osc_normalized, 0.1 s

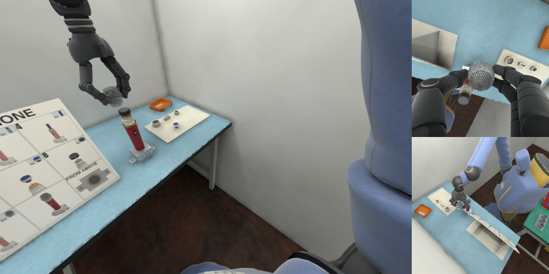R 656 222 993, -1 -1 -100, 84 -55 0, 46, tips 0 -35 176, 15 34 178, -15 32 178. Base. Camera 138 -15 1195, 75 -14 -65, -18 -98 0

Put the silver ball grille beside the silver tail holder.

[0.003, -0.002, -0.143, 0.009, -0.002, -0.059, 0.60, 0.000, 0.000, 0.000, 0.000, 0.000, 0.000, 0.000, 0.000, 0.000, 0.000, 0.000, 0.000]
